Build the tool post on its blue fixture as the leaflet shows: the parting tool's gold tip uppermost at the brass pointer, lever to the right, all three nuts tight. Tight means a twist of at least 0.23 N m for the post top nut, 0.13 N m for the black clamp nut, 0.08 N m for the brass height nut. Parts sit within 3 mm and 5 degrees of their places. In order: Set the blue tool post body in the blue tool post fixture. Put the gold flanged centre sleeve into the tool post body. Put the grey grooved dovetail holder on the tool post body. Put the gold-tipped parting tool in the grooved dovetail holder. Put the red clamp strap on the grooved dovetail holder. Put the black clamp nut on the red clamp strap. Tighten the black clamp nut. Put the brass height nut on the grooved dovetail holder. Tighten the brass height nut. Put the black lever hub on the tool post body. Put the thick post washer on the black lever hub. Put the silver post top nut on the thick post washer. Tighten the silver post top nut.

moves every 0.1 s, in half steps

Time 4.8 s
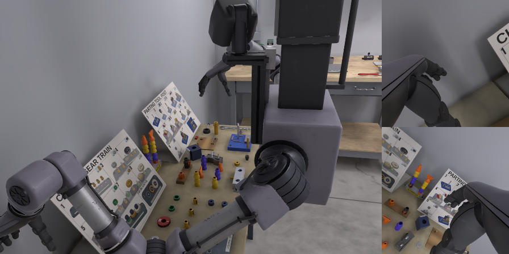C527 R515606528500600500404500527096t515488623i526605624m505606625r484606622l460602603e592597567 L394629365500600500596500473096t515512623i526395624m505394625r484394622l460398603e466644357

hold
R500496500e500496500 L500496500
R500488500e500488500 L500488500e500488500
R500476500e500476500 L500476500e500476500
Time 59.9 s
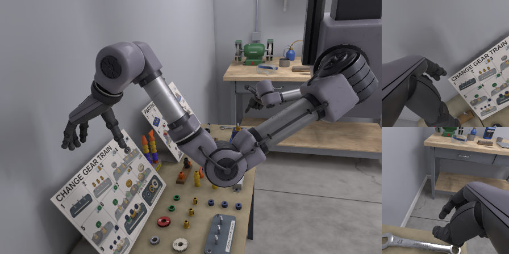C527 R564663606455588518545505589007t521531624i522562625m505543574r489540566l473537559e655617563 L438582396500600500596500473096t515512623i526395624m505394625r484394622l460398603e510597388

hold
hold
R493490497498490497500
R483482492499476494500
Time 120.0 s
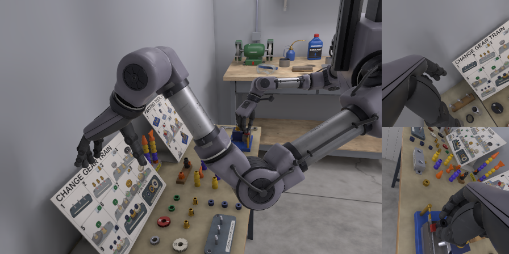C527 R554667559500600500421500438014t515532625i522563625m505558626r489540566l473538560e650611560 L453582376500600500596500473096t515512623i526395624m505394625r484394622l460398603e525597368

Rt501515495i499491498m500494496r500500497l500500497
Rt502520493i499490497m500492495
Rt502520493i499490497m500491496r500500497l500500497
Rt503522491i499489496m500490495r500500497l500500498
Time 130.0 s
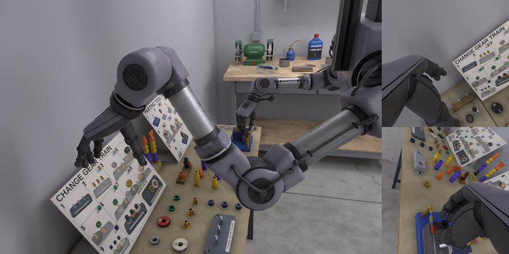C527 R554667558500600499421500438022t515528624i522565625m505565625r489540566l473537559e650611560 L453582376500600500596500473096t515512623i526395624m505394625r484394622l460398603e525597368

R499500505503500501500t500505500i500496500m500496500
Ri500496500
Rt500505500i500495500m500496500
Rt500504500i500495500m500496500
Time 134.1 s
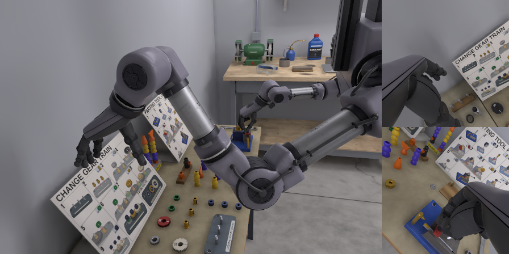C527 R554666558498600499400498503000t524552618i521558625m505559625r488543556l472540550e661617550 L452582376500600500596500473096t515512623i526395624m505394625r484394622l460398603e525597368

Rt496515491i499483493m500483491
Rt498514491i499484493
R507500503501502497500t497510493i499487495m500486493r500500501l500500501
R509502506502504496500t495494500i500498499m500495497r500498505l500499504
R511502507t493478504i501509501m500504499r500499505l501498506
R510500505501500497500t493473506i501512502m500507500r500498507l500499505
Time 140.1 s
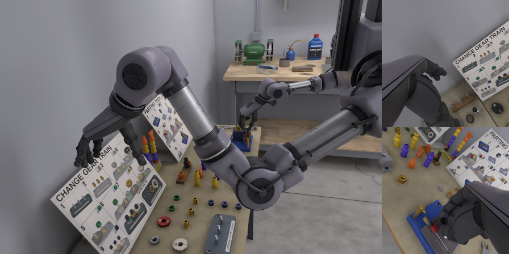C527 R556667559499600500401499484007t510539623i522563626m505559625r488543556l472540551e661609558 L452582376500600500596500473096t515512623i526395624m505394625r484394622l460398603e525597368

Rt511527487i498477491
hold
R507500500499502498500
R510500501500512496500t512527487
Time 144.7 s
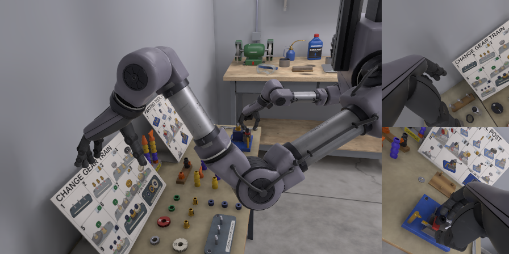C527 R557664559501600500404501529030t515526624i523572625m505571624r489540564l473538558e661622543 L453582376500600500596500473096t515512623i526395624m505394625r484394622l460398603e525597368

R502476499t500499501i500498500m500498501l500500502
R500484500i500498501
Rr500500501
Ri500498500
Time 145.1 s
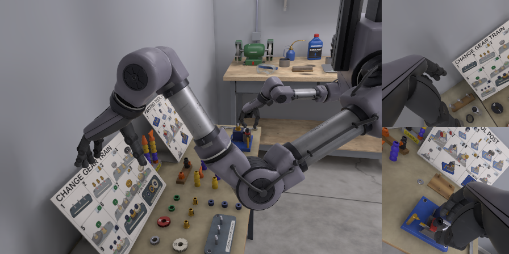C527 R557662558501600500404501529029t515525625i523570625m505569625r489540566l473538559e662620547 L453582376500600500596500473096t515512623i526395624m505394625r484394622l460398603e525597368

hold
Rt500499500i500501500m500499500
Rt500492501i501509502m500491495
Rt500479502i502522503m500481480
Rt500470500i502527501m500479464
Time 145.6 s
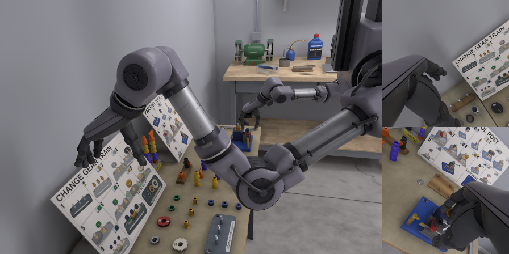C527 R557662558501600500404501529043t514511627i524585628m505553611r489540566l473538559e662620547 L453582376500600500596500473096t515512623i526395624m505394625r484394622l460398603e525597368

Rt501471497i503525497m500486459
Rm500494475
Ri501507498m500499486
Rt500497499
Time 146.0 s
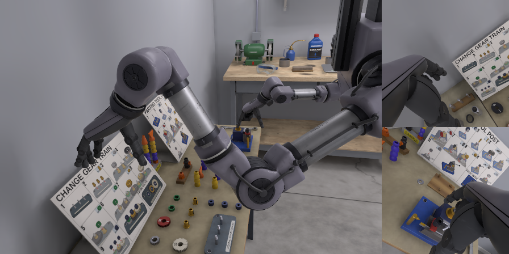C527 R557662558501600500404501529071t515488623i526605625m505544576r489540566l473538559e662620547 L453582376500600500596500473096t515512623i526395624m505394625r484394622l460398603e525597368

hold
R498496497500496500500t500502501i500495501
R495488491500492500500t500506501i499491501
R487484480500484500500t500509501i499489500
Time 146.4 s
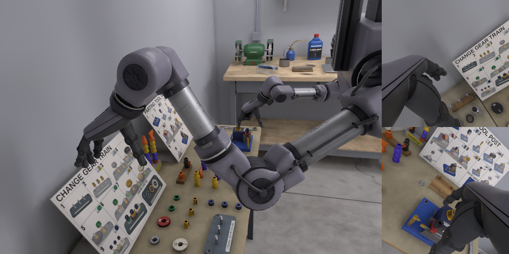C527 R557660557501600500403501526065t515491624i525597626m505544574r489540566l473538559e661619547 L453582376500600500596500473096t515512623i526395624m505394625r484394622l460398603e525597368

R480486463498476501500t500511501i499490500
R473492448498470501500t500511501i499490500
R468498440500466500500i499490500
R463506436500464500500i499490500
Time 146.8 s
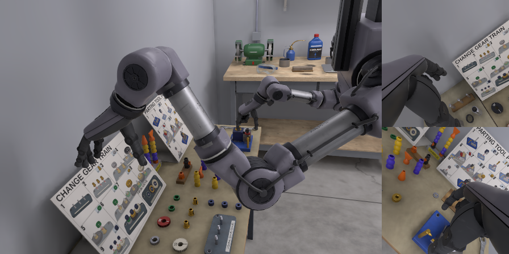C527 R551659546501600500400501503045t516504626i524584626m505544574r489540566l473538559e655628539 L453582376500600500596500473096t515512623i526395624m505394625r484394622l460398603e525597368

R462512434500464500500t499501498i499490500
R462516434500464500500t499505499i499489500
R462522434498464501500t500508500i500495500
R464528433498464501500t500510500i499495500
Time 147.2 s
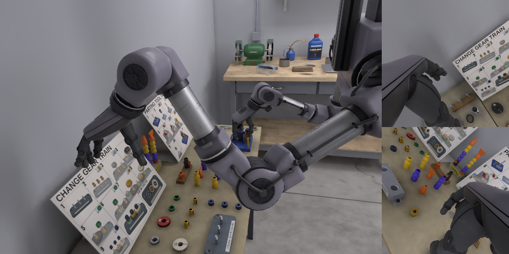C527 R543663533500600500403500477034t515510625i523573626m505544574r489540566l473538559e640640521 L453582376500600500596500473096t515512623i526395624m505394625r484394622l460398603e525597368

R466536436500464500500t500510500
R467542443500466500500t500509500
R474546453500472500500t500499500i500497500
R483546468500478500500t500503499i499494498m500500498r500500499l500500499
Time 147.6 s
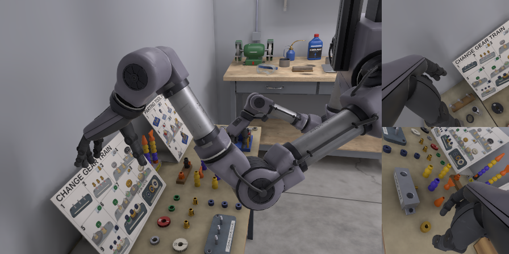C527 R536672521500600500410500456025t515517625i522569626m505544574r489540566l473538559e629644506 L453582376500600500596500473096t515512623i526395624m505394625r484394622l460398603e525597368

R491544482500486500500t500502500i500501500m500499500r500499500l500500501
R496532493t500505500i500502500r500499500l500500501
Rt500503500i500499500m500500501r500500499l500500501
Ri500501500r500501500
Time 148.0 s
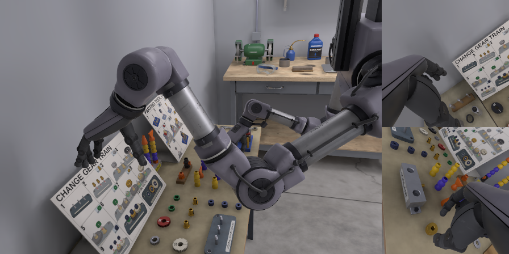C527 R536677520500600500412500452019t515521624i522568625m505543574r489540565l473538560e628644503 L453582376500600500596500473096t515512623i526395624m505394625r484394622l460398603e525597368

Rt500501500
R500500500r500500501
R500506500
R498518501
R498530501
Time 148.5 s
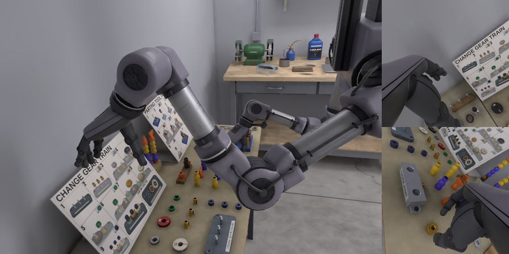C527 R535679520500600500412500452020t515522624i523570625m505544574r489540566l473538560e628644503 L453582376500600500596500473096t515512623i526395624m505394625r484394622l460398603e525597368

R500538500
R500538500
R500528500
R500520500
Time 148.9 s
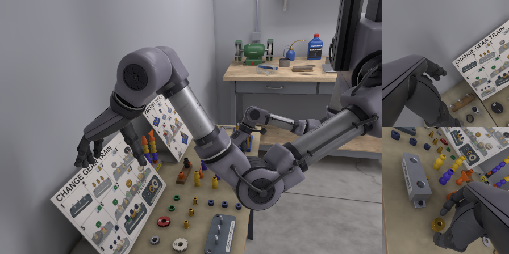C527 R535686520500600500412500452020t515522624i523570625m505544574r489540566l473538560e629644502 L453582376500600500596500473096t515512623i526395624m505394625r484394622l460398603e525597368

hold
hold
hold
Rt500504500i500498500
Rt500507500i500494500
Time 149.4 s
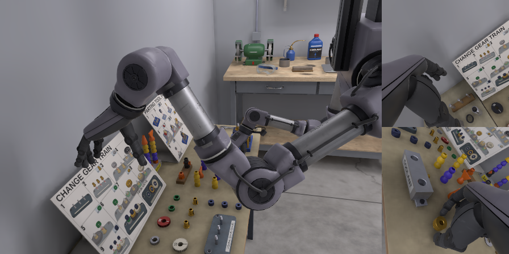C527 R535687520500600500412500452019t515523624i523570625m505544574r489540566l473538560e629645502 L453582376500600500596500473096t515512623i526395624m505394625r484394622l460398603e525597368

Rt500510500i499491500
Rt500510500i499490500
Rt500503499i500497499m500500499l500500499
Rt501506497i500494497m500500497r500500498l500500498
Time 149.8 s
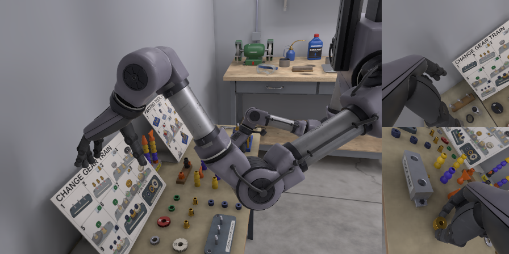C527 R535687520500600500412500452010t515529625i522564626m505544574r489540566l473538560e629645502 L453582376500600500596500473096t515512623i526395624m505394625r484394622l460398603e525597368

Rt501510496i499490496r500500497l500500497
Ri499491497m500500497r500500497
Rt501511497i499490497m500500497r500500497l500500498
Rt502510498m500500497r500500497l500500498
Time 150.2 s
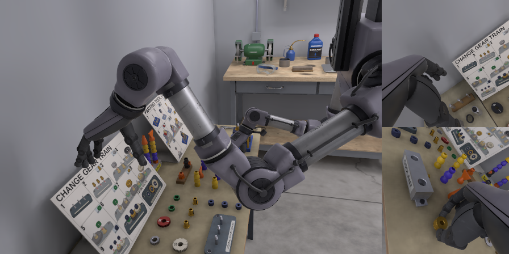C527 R535687520500600500412500452009t514530624i522564625m505544570r489540563l473538557e629645502 L453582376500600500596500473096t515512623i526395624m505394625r484394622l460398603e525597368

Rt503510498m500500497r500500497l500500498
Rm500500497r500500497l500500498
hold
R500494500m500500497r500501497l500501498
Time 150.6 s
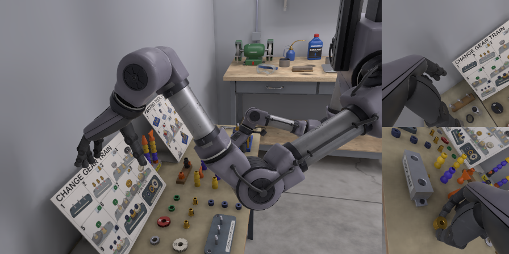C527 R535687520500600500412500452009t515530624i522564625m505544567r489540559l473538554e629645502 L453582376500600500596500473096t515512623i526395624m505394625r484394622l460398603e525597368

R500482500
R501466506
R505452516500498500500m500501498r500501499l500501498
R512440530
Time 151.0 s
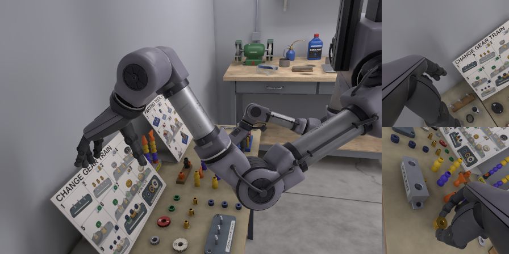C527 R536681521500600500412500452009t515530624i522564625m505544564r488541557l473539552e629644504 L453582376500600500596500473096t515512623i526395624m505394625r484394622l460398603e525597368

R518434548
R525436567500498500500
R531438582498496501500
R535448589497496499500
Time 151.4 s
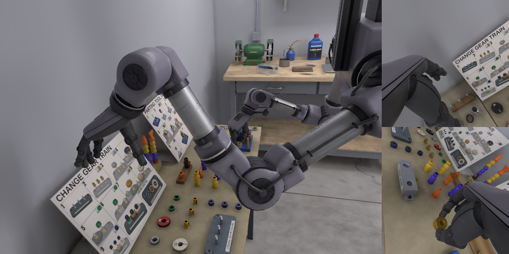C527 R541668534499600500413500450009t515530624i522564625m505545563r488542556l472539551e636638527 L453582376500600500596500473096t515512623i526395624m505394625r484394622l460398603e525597368

R536456593499496498500
R536464597500496500500
R539476598498496501500
R537490595498496501500
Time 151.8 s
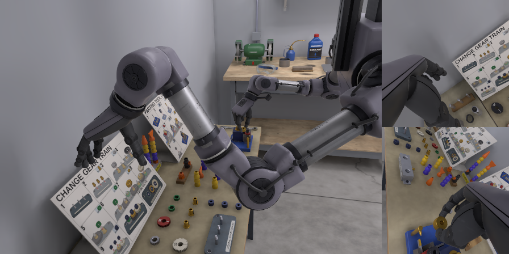C527 R549660553500600500415500448009t515530624i522564625m505545563r488542556l472539551e648615557 L453582376500600500596500473096t515512623i526395624m505394625r484394622l460398603e525597368

R530506584
R521520562500498500500
R516530537
R507528515
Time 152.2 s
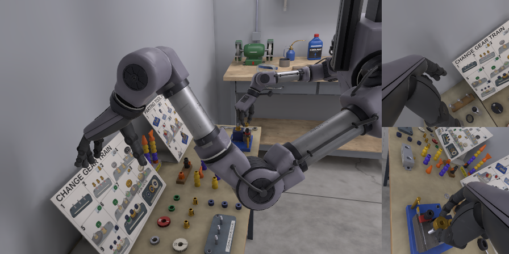C527 R554663567500600500416500446009t515530624i522564625m505545563r488542556l472539551e651603566 L453582376500600500596500473096t515512623i526395624m505394625r484394622l460398603e525597368

R502516503
hold
hold
hold
